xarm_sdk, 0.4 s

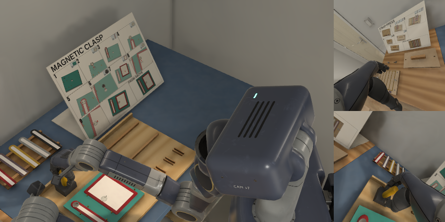R 515 -447 58, 8 -5 -100, 76 -65 9, 19, tips 15 28 125, 24 63 126, 6 61 125, -10 43 56, -22 42 51. L 547 -42 268, 0 0 -100, -100 0 0, 96, tips 15 12 123, 21 -106 124, 4 -106 125, -13 -107 122, -28 -104 102. Base. Camera 206 420 1167, 0 -73 -69, -100 0 0
right.set_servo_cartesian([514.7, -447.1, 58.0, 174.7, -0.7, 49.7])
right.set_gripper_position(170)
right.move_thumb(14.5, 27.8, 124.6)
right.move_index(24.4, 63.4, 125.5)
right.move_middle(5.8, 60.6, 125.4)
right.move_ring(-10.1, 42.8, 56.2)
right.move_little(-22.0, 41.8, 51.0)
left.set_servo_cartesian([546.8, -42.4, 267.5, 179.8, 0.2, -90.0])
left.set_gripper_position(850)
left.move_thumb(15.1, 12.0, 123.1)
left.move_index(21.1, -105.7, 124.2)
left.move_middle(4.0, -106.2, 125.3)
left.move_ring(-12.5, -106.9, 121.5)
left.move_little(-28.1, -104.4, 102.2)
base.move(0.0, 0.0, 0.0)

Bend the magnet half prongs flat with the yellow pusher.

right.set_gripper_position(309)
right.move_thumb(14.6, 21.6, 124.5)
right.move_index(23.4, 71.0, 125.6)
right.move_middle(5.8, 71.7, 125.4)
right.move_ring(-10.0, 41.1, 62.6)
right.move_little(-20.9, 39.4, 57.3)
